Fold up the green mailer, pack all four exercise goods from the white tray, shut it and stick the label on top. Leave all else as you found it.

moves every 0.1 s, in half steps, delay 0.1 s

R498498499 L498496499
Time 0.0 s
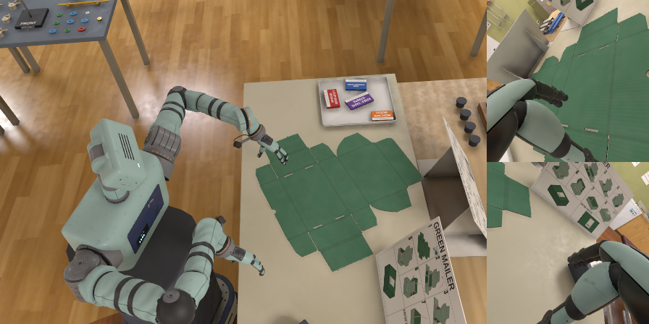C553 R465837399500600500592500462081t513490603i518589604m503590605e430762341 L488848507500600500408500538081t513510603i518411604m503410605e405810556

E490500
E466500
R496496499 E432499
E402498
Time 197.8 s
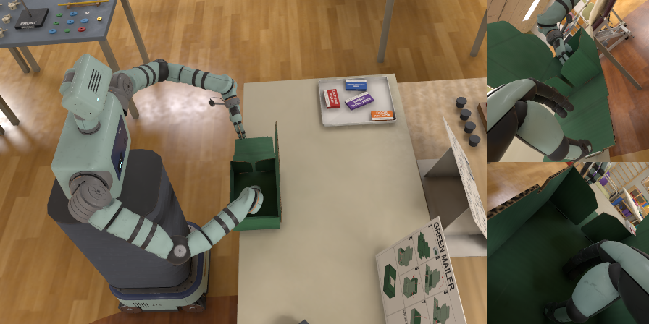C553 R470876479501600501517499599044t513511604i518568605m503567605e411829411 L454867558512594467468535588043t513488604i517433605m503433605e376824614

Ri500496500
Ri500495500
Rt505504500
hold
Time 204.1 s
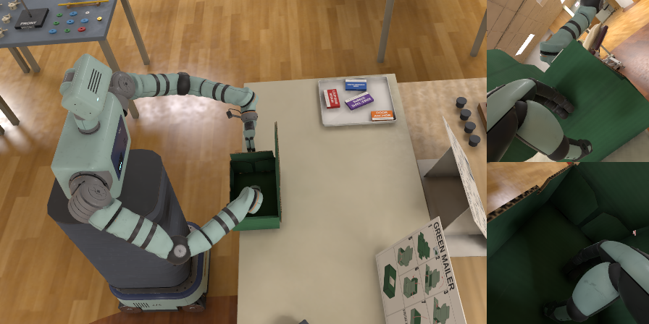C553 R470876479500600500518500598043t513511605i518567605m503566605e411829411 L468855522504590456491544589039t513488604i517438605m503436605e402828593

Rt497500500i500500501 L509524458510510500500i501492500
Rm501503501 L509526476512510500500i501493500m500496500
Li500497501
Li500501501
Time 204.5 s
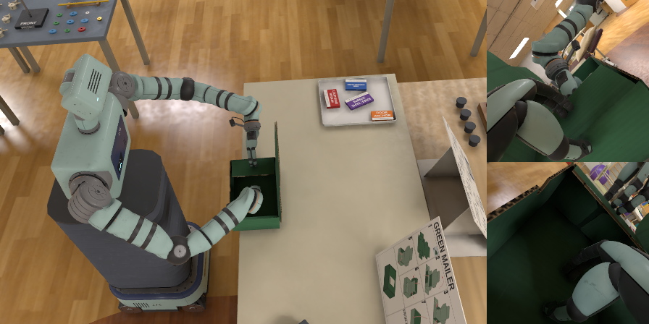C553 R470876479500600500518499598043t513512605i518568606m503567605e411829411 L470858513502591458496542591044t513489604i518432605m504433605e407828586

hold
Lt500498501i499500500
Rt497499500i501499500 L502506496508500502500t500494500i500502499m500502500e508488502
L502512494520500502500t500490499i500505499m500503500
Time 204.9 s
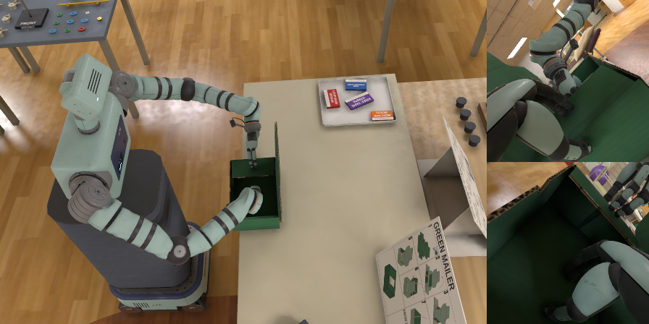C553 R470876479500600501518499598043t513512605i517568606m504567605e411829411 L470858513502591459496541591045t513489604i518432606m503431605e407828586

L502516494528500501500t500493499i500503500
Ri501498500m500502501 L500518492530500501500t500493499i500503500
L500522490530500501500t500495500i500501500
L500524490530500501500t501497500m500501500
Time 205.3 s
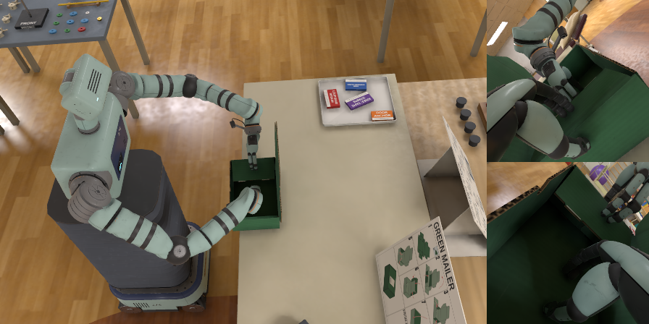C553 R470876479500600501518499598043t513511604i517567606m504567605e411829411 L470862513501597476496524597039t512485604i518435605m503433605e411823586

L500530490530500501500t501498500i500498500
L500532492530500503500t501499500i500497500m500499500
L500524494524500501500
Ri501498499 L502510496t500499500
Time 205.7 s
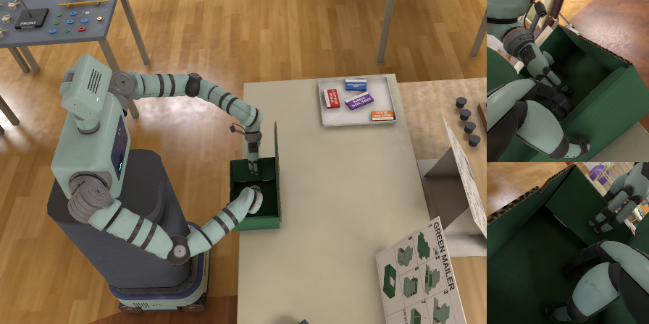C553 R470876479500600501518499598043t513511604i517567606m504567605e411829411 L470867512500600499496501600041t513487604i518434605m503433605e416819582

Rt496500500m499503501
Lm500500501
Ri500501500
Rt497499500 L500502500t500490499i500505500m500502500
L500504502t501485497i500508499m500505499
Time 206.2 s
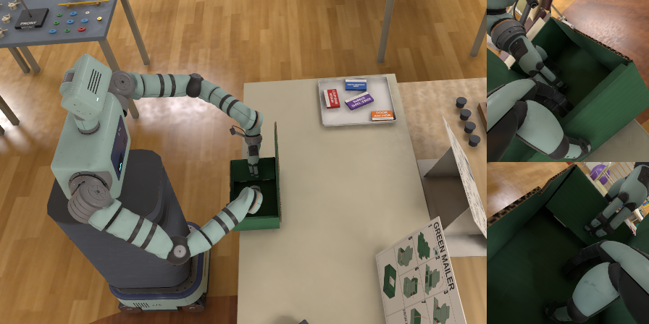C553 R469876479500600500518500598042t512512604i518565605m503567605e411829411 L470869512500600503496497600043t513488604i518432605m503431605e417819581

L500504506t501484497i500509499
L500504506t501484497i500509499m500506499
L500502506t501484497i499509499m500506499
Ri499501501 L500502504t502484497i499510498m500506499
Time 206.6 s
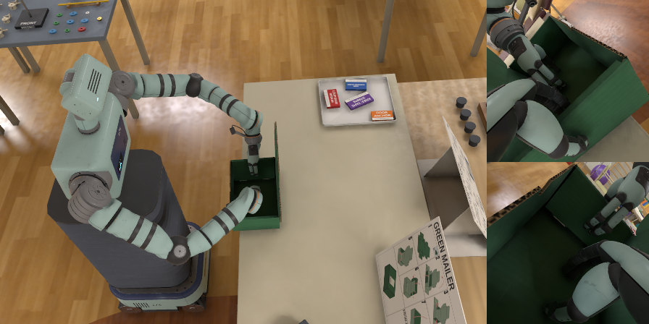C553 R469876479500600500517500598043t512512604i518566605m503567605e411829411 L470869513500600503496497600033t513482603i518437605m503435605e416819582

L500504504t502485496i499510498m500506499
Ri499502501m501502502 L500504504t502484496i500510498m500506499
Rt498499501 L500504502t502484496i500510498m500506499
Lt502484496i500511498
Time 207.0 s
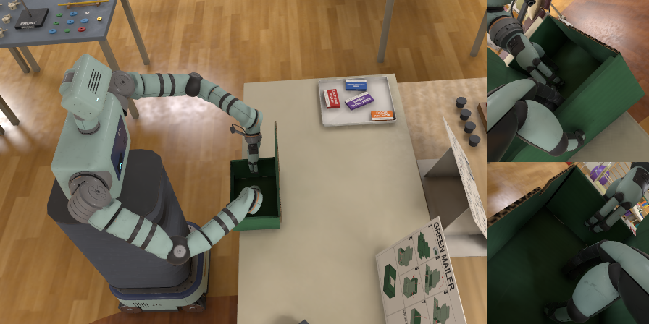C553 R469876479500600501517499598042t512512604i518566605m503567605e411829411 L470870515500600504496496600021t513475602i517442604m503441604e416819583

Lt502483495i500512497m500506499
Rt498498500 Lt502482494i500514497m500507499
Ri500502500 Lt502480493i500514496m500508498
Lt502479492i499515495
Rm500502501 L500506500
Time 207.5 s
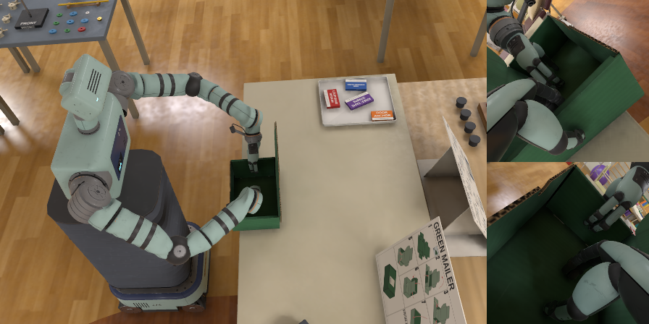C553 R470876479500600500517499598043t513512605i518567606m504567606e411829411 L470869515501600503496497600019t513474603i518443605m503442605e416819583

Rt498498500 L500508502498500502500t502482494i499511497m500506499
L500510502t502484495i500509497m501504499
L502512502498500500500t502486496i500508498
Rt498497500 L502512504498500500500t502488497
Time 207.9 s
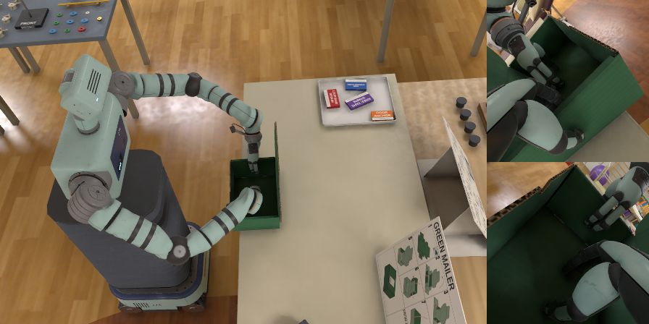C553 R469876479501600501517499598043t512512605i517567606m503568605e411829411 L469870515500600502496498600018t512474603i517444605m503443605e416819583

L500514504498500502500i500507498m500504499
Ri500502499m501502500 L500516504498500502500t501490497
Lm500504499
hold
